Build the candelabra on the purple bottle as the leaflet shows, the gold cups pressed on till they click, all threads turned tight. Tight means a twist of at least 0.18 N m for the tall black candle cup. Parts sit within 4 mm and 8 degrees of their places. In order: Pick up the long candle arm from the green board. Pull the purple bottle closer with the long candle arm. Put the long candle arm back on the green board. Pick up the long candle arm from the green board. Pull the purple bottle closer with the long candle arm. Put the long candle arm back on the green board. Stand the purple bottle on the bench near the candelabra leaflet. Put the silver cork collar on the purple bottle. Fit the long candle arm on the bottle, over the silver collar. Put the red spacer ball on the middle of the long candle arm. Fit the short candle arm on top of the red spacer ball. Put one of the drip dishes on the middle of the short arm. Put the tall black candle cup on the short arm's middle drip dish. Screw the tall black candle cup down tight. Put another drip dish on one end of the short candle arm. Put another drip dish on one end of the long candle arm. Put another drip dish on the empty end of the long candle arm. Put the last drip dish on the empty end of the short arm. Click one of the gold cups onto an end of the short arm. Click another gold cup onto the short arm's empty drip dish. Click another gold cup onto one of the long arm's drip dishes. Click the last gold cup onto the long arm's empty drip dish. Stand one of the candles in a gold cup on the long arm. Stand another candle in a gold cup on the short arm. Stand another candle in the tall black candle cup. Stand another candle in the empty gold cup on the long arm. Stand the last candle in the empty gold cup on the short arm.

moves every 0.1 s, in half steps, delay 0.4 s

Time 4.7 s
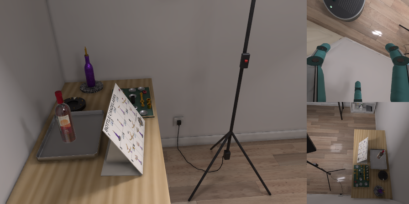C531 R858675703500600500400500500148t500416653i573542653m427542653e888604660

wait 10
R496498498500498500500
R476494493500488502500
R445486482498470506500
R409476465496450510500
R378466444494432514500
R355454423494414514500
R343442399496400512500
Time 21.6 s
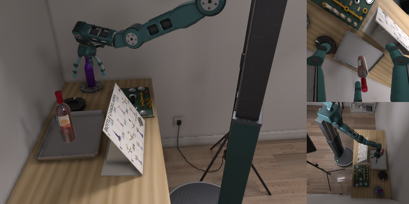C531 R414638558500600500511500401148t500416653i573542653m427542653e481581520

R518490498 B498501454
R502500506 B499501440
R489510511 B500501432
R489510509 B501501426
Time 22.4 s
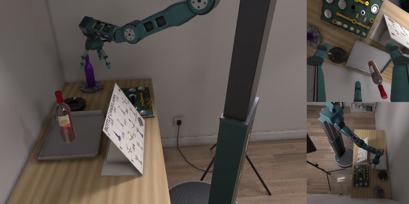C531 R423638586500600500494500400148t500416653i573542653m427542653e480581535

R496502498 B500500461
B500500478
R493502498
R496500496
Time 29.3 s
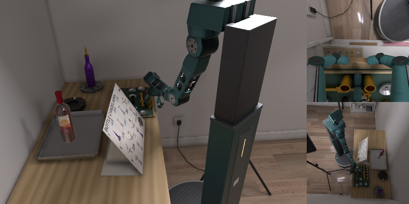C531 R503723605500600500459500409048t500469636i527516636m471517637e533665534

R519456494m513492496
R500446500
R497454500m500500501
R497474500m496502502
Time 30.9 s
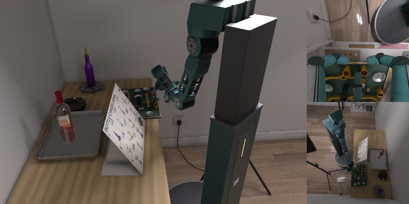C531 R513709601500600500458500409046t500469636i527516636m473515636e538667529

R500500500
R500500500
Ri500500501
Rt500494506i505503506m494503506
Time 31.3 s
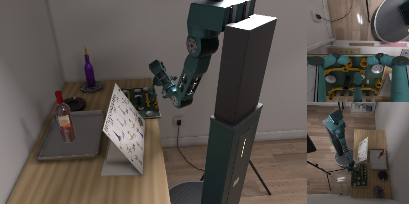C531 R510703601500600500458500409046t500469636i527516636m473515636e536666532

Rt500479514i519511515m480511515
Rt500461516i530517516m469518516
Rt500459509i534520509m465520509
hold
Rt500485498i516509498m484509498
Ri508505499
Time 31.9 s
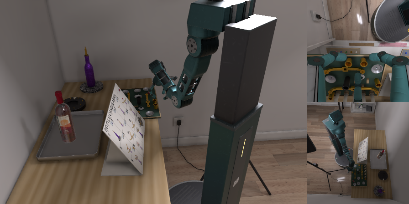C531 R510703601500600500458500409075t500454648i540523648m461523648e536666532

hold
Rt500499500
hold
R500498500t500506500i497498500m503498500
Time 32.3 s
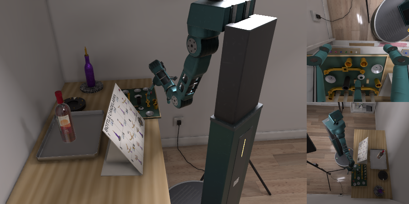C531 R510703601500600500458500409147t500418653i570541653m429541653e536666532

R494486500500498500500t500512500i492496500m508495500
R484476501500492500500t500512500i490494500m511494500
R466478502500480500500t500509500i491495500m510494500
R448486503500470500500t500506500i491495500m510494500
R426494503500458500500t500504500i491495500m510494500
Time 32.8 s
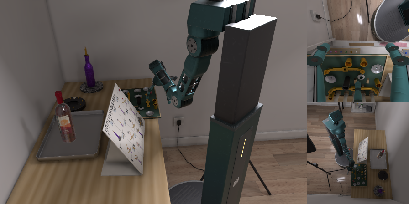C531 R510703601500600500458500409148t500417652i572542653m428542652e536666532

R411500501500450500500t500504500i491495500m510494500
R405500501500446500500t500506500i491495500m510494500
R405500501500444500500t500508500i491495500m510494500
R405500501501444501500t500508500i490494500m510494500
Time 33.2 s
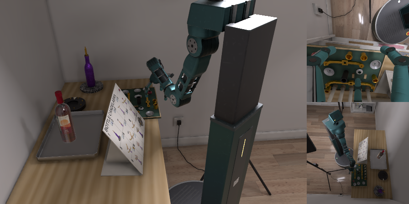C531 R504699602500600500470500405121t500431653i560535653m441534652e533665534

R407500503500446503500t500508500i490494500m510494500
R414500501500450503500t500508500i490494500m510494500
R424500500501454501500t500508500i490494500m510494500
R436500499501462501500t500509500i489494500m510494500
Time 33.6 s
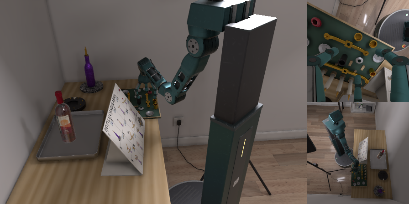C531 R485699602501600500507500400098t500438653i549528653m454527652e526662536

R449500501499470501500t500512500i489494500m505497500
R465500500499480501500t500512500i495497500m504497500
R479500501501486501500t500512500i495497500m503498500
R490500501t500503499i495497498m504498499
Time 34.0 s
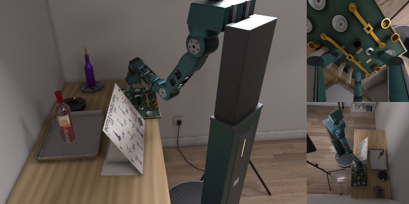C531 R467699602501600500543500410073t500449653i537521653m466520653e519657540

Rt500512496i482490493m517490493
Rt500505500i499500500m501500500
R500500500t500502501
R500504500t500499502i508505503
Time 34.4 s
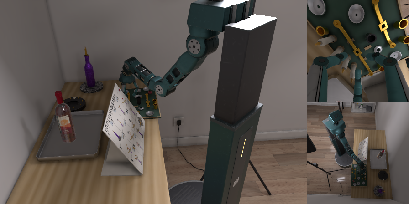C531 R459699602501600500557500418051t500463653i528516653m472516653e515654542

R500518497
R502536496497500500500
R500556497
R501566499
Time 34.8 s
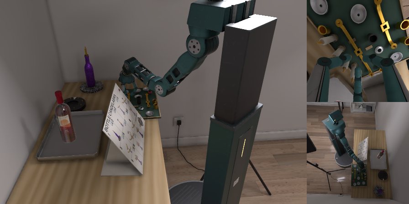C531 R458699602500600501558500419038t500470652i522513651m478513651e515654542

R501560499
R500546500t500503500i498499500m502499500
R499528501t500505500i496498500m504498500
R500514500t500505500
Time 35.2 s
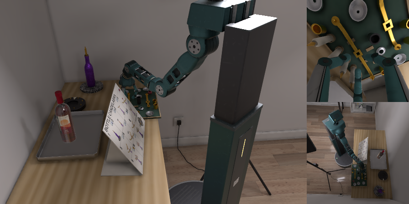C531 R458706602500600499558499418043t500470652i525515652m475515652e515655542

Rt500505500i496498500m504498500
Rt500505500i496498500m504498500
R500500500t500500499i496498500m504498500
Rt500499500i496498500m499500500
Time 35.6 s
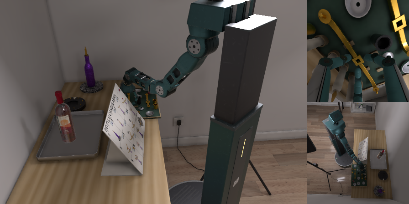C531 R458716602500600499558499419039t500473653i524514652m476514652e515655542

Rt500503499i498499499m502499499
Rt500508498i493496497m508496497
Rt500510497i490494495m511494495
Rt500508497
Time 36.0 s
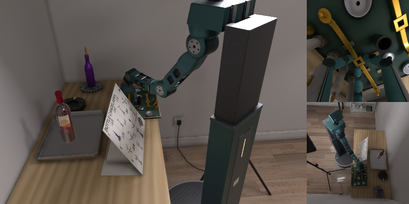C531 R458716602500600499558499418030t500477652i520511653m480512653e515655541

R500496500
R500484500
R500468500500502500500
R505456506500510500500
R512450510500520500500
R523456519500534500500t500509496i489494495m512494495
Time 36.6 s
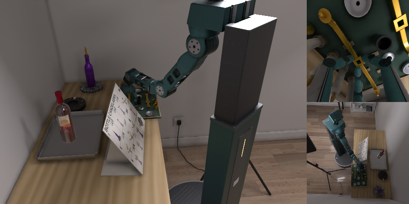C531 R458716602500600499558499418027t500479652i518511652m480511652e516655541

R530466524500546500500t500510496i488493494m513493494
R536474527500554500500t500511495i487493493m514493493
R537474528501556499500m514493494
R539474530500558497500m514493494
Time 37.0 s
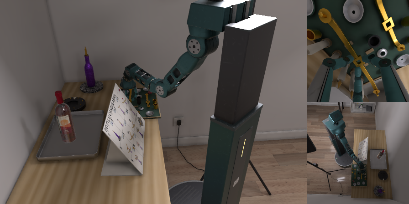C531 R460707603500600499550500413027t500479652i518511652m481511652e516655542

R539474530499558499500m514493494
R537472531500558500500
R537472528501558499500
R537472528500560497500
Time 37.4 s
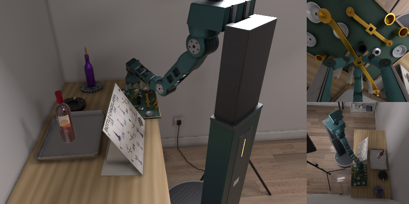C531 R467702609499600500513500401026t500479652i518510652m481511652e515654544

R539474530499560499500
R539474530499558499500
R539474530499558499500t500503500i496498499
R537474528500556500500t500491505i510506507m491505506
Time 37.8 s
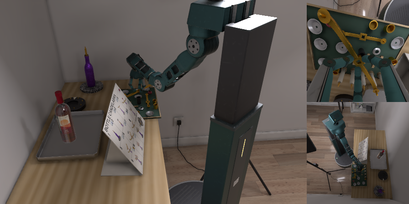C531 R475696615500600500471500404026t500479652i518510652m481511652e514650548

R523484519500536500500t500495505i506503506m495503506
R508494506t500499503i503502504m497502504
Ri498499501m502499501
R500500500500500500500t500505500i496498500m504498500
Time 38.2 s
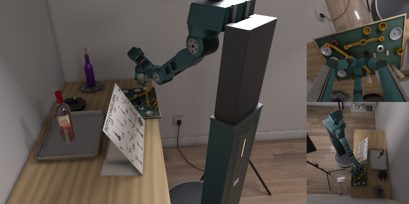C531 R483691621499600500434499425002t500489648i507504647m492504647e512644555

R500500500t500505500i496498500m504498500
Rt500505500i496498500m504497500
Rt500505500i496498500m504497500
R499496501500498500500t500494500i504503500m495503500
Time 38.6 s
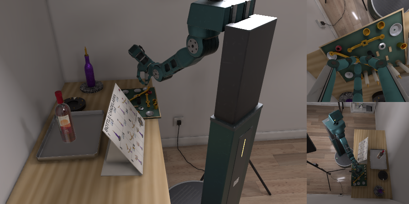C531 R485689622499600500426499432011t500486652i512507652m488507652e512641559

R497488506500494500500
R497482514501488499500i505503500
R494484525501478499500
R492488535500466500500t500497500i503502500m497502500
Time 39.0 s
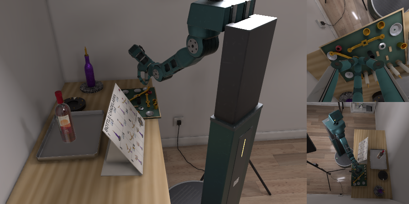C531 R486689623499600500426499432002t500492653i508505653m492505653e512641559

R489488546500456500500t500491500i508504500m493504500
R487488553500450500500m493504500
R486490552500450500500
R489492546501456501500
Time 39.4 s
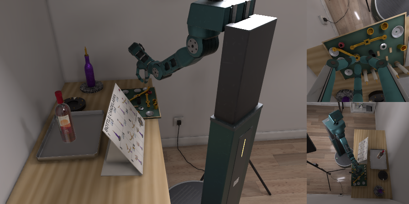C531 R484686626500600500435500424015t500485652i513508653m486508653e511639560

R489494538503464500500
R492496529503474500500
R495496521501482501500
R498498513501488501500
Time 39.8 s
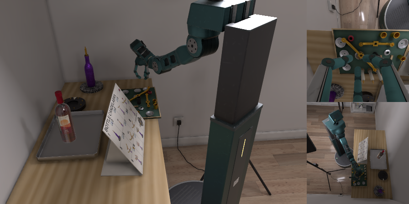C531 R482684637501600499464499407031t500476652i520512653m480512652e511633565

hold
hold
hold
R497502500
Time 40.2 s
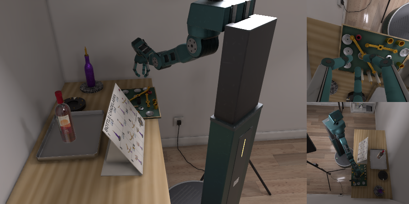C531 R480683642500600500481500402032t500476652i521512653m479512653e512629569

R499512501e499510501
R500528500e500528500
R501546499e500540500
R500550500e500540500
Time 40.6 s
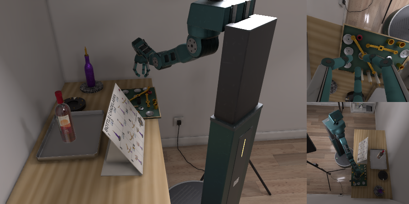C531 R480683643500600500483500402032t500476652i521512653m479512653e512629569

R500548500e500540500
R500540500e500540500
R500538500e500540500
R500538500e499540501
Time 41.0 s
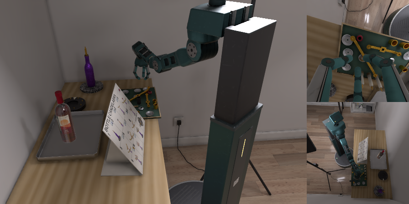C531 R480690643500600500483500402032t500476652i521512653m479512653e512634569

R500538500e500540500
R500530500e500540500
Re499528501
hold
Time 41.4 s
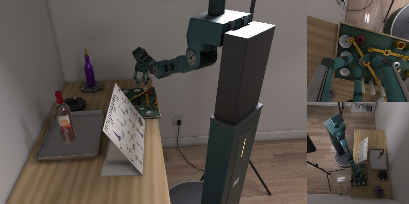C531 R480699643500600500483500402032t500476652i521512653m479512653e512642569

hold
hold
hold
R499520499
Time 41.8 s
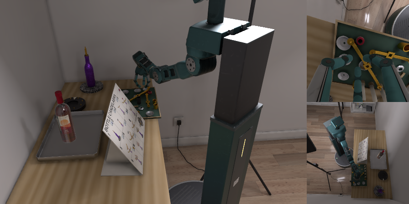C531 R480704643500600500483500402032t500476652i521512653m479512653e512650569

R499540496
R499556496
R500556500
R499544501
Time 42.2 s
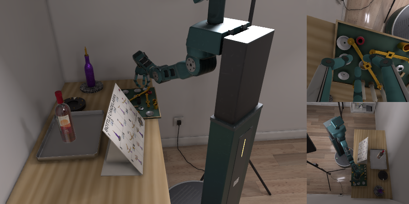C531 R480704643500600501483501402032t500476652i521512653m479512653e512649569

R500532500
R500516500500500500500
hold
hold
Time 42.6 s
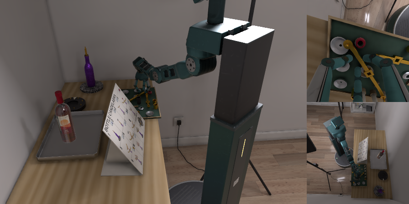C531 R480715642500600500483500402032t500476652i521512653m479512653e512649569

Rt500503500i498499500m503499500
Rt500505500i496498500m504497500
Rt500505500
Rt500505500i496498500m505497500
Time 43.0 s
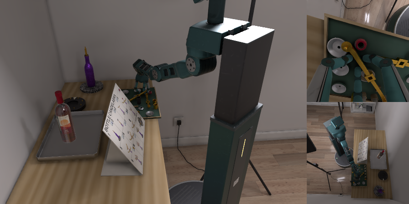C531 R480718642500600500483500402031t500476652i520512652m479512653e511647570

Rt500505500i496498500m505497500
Rt500505500i496498500m505497500
Rt500505500i500500499m505497500
Rt500506500m500500499
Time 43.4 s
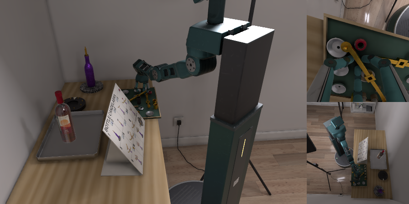C531 R480718642500600500483500402023t500481652i517510652m483510653e511648570

Rt500501499i496498498m502499498
Rt500507495i485491493m512493493
Rt500514491i476486486m521488487
Rt500519489i471484481m525486483
